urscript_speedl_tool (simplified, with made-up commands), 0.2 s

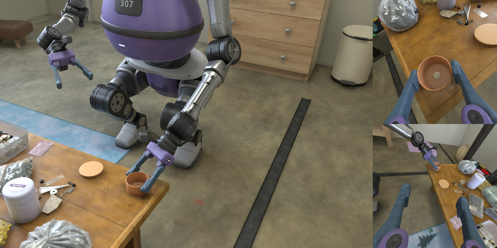R -377 540 1115, 56 46 -69, -78 1 -63, 100. L -127 718 800, -61 64 -47, -61 0 79, 68. Camera 753, 1 54 84, 100 -2 0

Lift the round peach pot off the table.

right: speedl(in_tool([0.000, 0.000, 0.000, 0.00, 0.00, 0.00]), a=5)
right: rq_move(0)
left: speedl(in_tool([0.000, 0.000, 0.000, 0.00, 0.00, 0.00]), a=5)
left: rq_move(108)
